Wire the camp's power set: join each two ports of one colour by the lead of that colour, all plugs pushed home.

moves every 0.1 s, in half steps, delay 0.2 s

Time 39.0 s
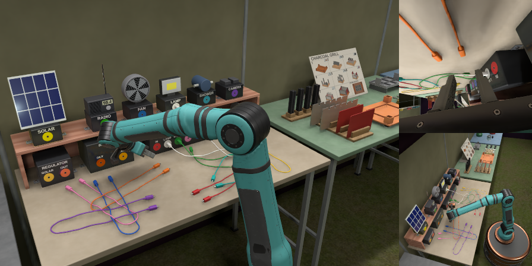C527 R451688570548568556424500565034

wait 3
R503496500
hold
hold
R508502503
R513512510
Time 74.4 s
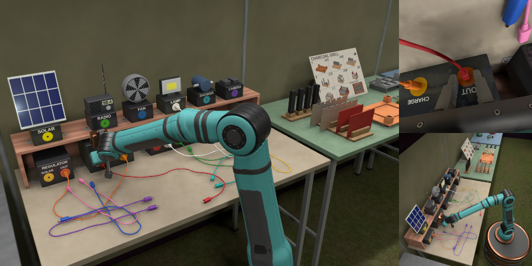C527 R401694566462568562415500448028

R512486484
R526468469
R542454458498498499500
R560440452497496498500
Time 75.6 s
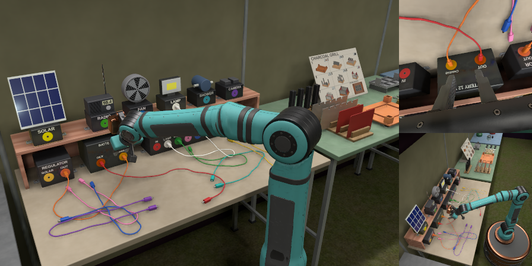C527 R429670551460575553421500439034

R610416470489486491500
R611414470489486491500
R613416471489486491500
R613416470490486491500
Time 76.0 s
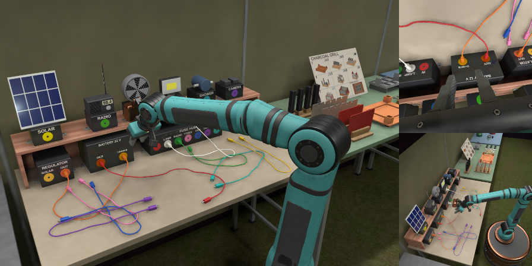C527 R447656546459580545426500433034

R614414473491486489500
R613414471491486489500
R612416472490484487500
R613416471489484488500
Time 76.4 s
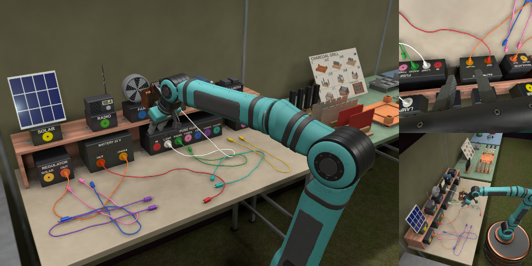C527 R469640541461585536433500426034

R614416471489486488500
R613416473491486489500
R610418473493488488500
R593430476494488489500
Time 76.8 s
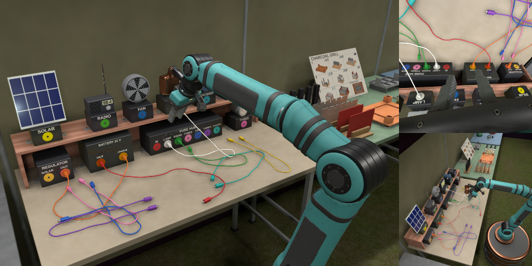C527 R485628537463588528439499421034

R570448483496492491500
R543466489495494493500
R523484494
hold
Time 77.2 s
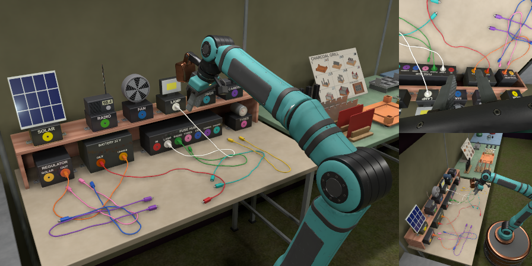C527 R499617533466591523444500417034

hold
R502498499
hold
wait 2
R499500498
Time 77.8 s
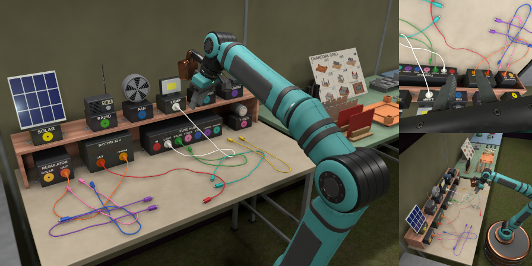C527 R500617534466591522444500417034

hold
R499500498
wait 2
R502506496501496502500
R506518494502490503500
R511538491504478507500
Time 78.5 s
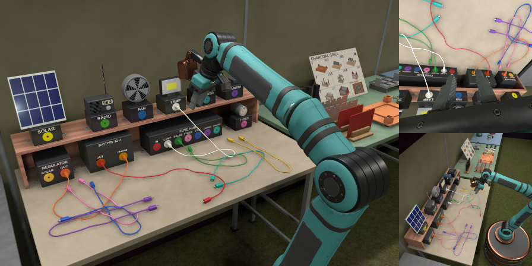C527 R499617534466591522444500417034

R516554487507466510500
R520568486507458512500
R521576484507456512500
R523578483506454513500
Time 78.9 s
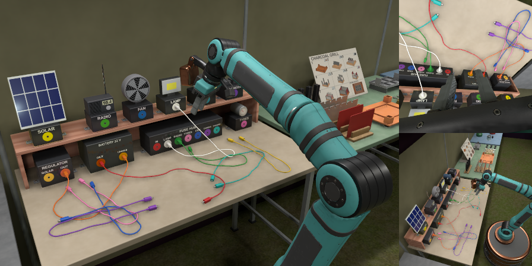C527 R501626532458589518459500409034

R523580483503454514500
R523578485502452514500
R523578485501452516500
R522578485500452516500
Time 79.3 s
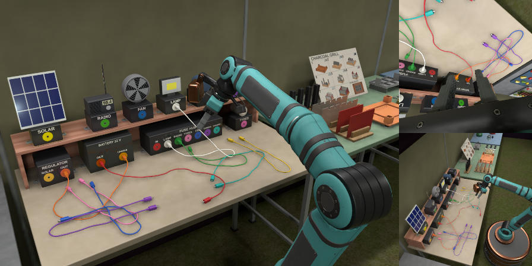C527 R505638530449585509482500402034

R523578484499452514500
R524580484498452514500
R525580484497452514500
R525580483496452514500
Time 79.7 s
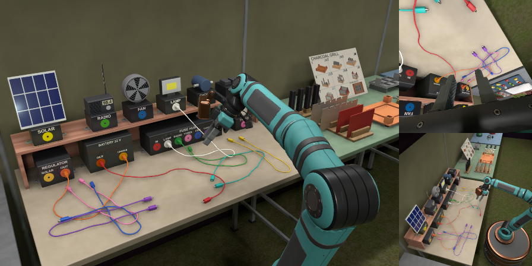C527 R508652528441580494510500401034

R524578483495452513500
R523582484494452513500
R523586483493454512500
R518594479492456512500
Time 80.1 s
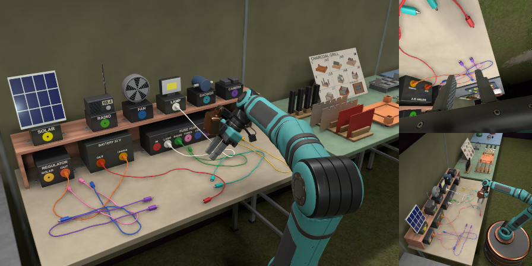C527 R512665525438575475538500407034

R512598477493460510500
R505586480495470509500
R499562484497482505500
R499534489
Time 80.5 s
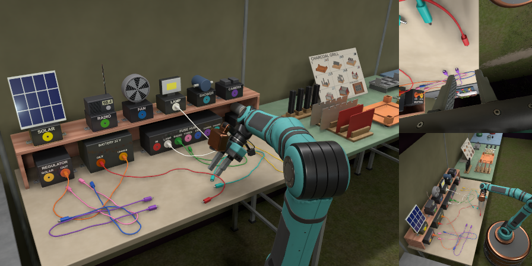C527 R515684522442569456561500421034

hold
hold
hold
hold
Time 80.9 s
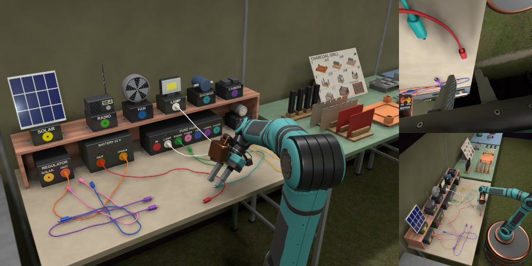C527 R515688521443568453564500423034

hold
R494506495
R488514490
R480532481
R473544476
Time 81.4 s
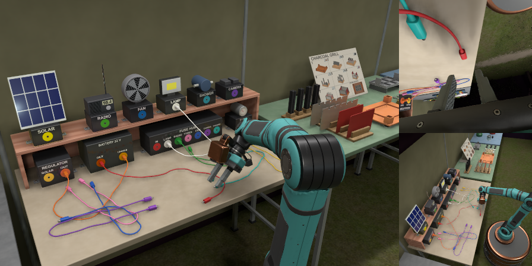C527 R514690520443568453564500423034

R472554474499500502500
R478554479
R487546487
R495532493
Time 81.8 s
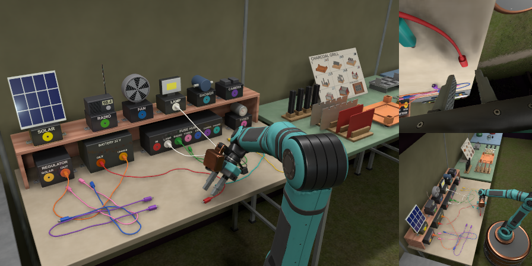C527 R510698516443567453564500423034

R498518496
hold
hold
R501498498500500500466
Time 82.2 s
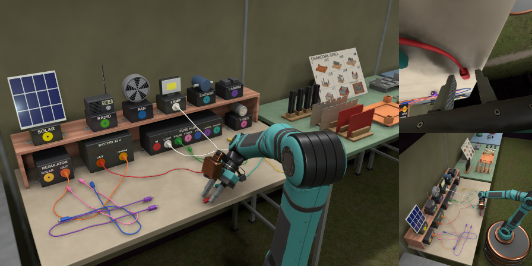C527 R509702516443567453564500423034

hold
hold
hold
hold
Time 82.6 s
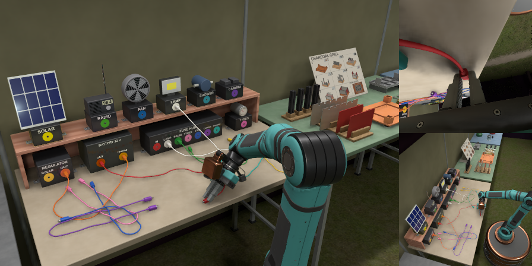C527 R509702516443567453564500423012

hold
R498484499
R497468500
R494442508500506500500
R489426517500514500500
R479426532500524500500
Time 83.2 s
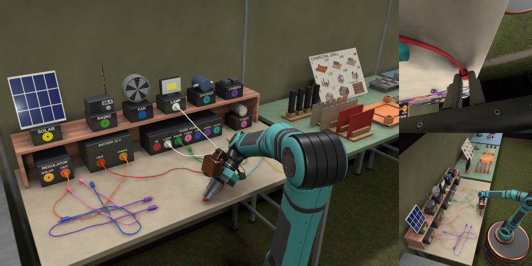C527 R508698516443567453563500422012

R470436545500534500500
R463452555500540500500
R459464559502544501500
R458474562502546501500
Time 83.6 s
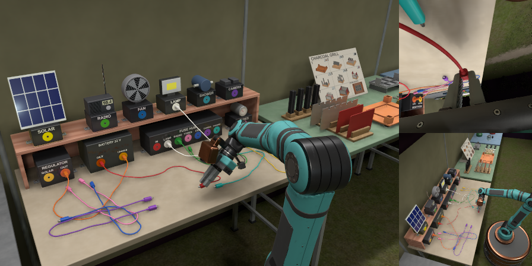C527 R503686524435568465546499411012

R458480564502548501500
R459484565502548501500
R457488566502548501500
R459490566502548500500
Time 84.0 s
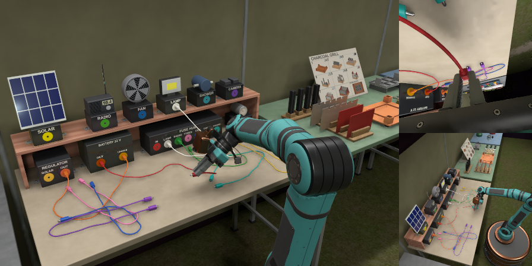C527 R497683534429568482524499403012

R458492566500548500500
R459494566502550500500
R459498566502550500500
R460500565502550500500
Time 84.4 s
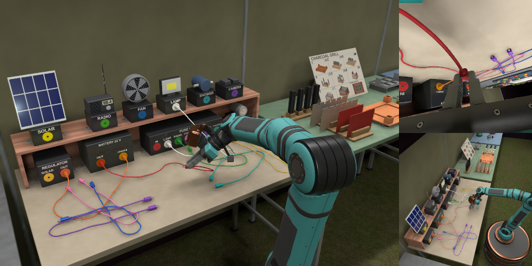C527 R490682545427568502497499400012

R459502567502548500500
R459506566502548500500
R459508566502548500500
R460510565502548499500
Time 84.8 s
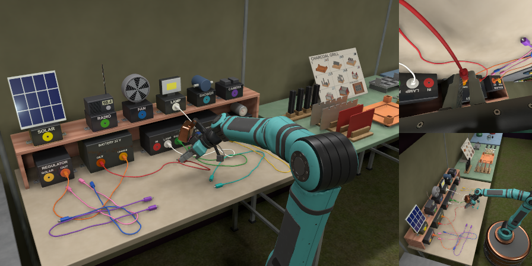C527 R482683558431568525466500406012

R459512564502548499500
R460514564502548499500
R459518565500548500500
R458518567500546500500
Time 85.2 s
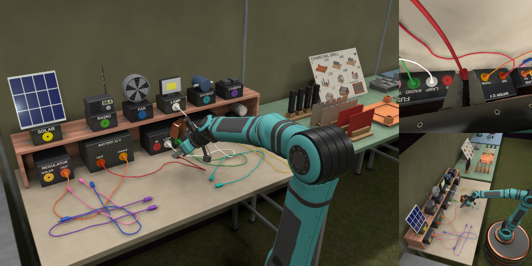C527 R476685568440569541444500417012

R458520569500544500500
R454520574503542500500
R451522576503538500500
R450524576502530501500
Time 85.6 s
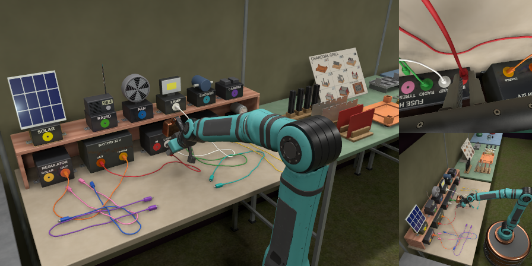C527 R468688580453569554424500435012

R454522573502520501500
R462520561502512501500
R473514544
R485506526
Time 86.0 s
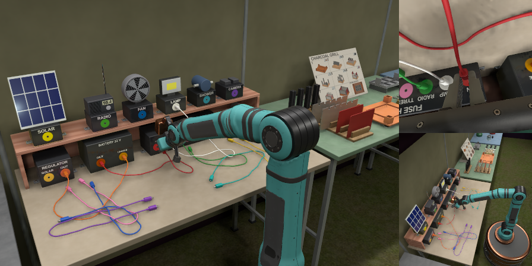C527 R460693592461569561416500446012

R495502511
hold
hold
hold
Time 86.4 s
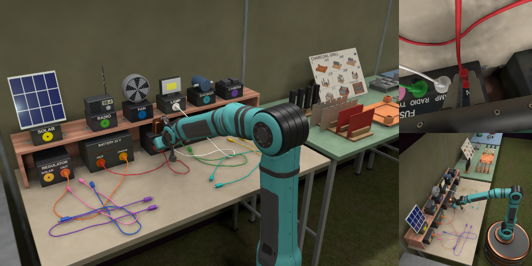C527 R458694596461568562415500447012

hold
hold
R503496499
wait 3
R497496505
R493496515
R490498520502502501500
R489498521
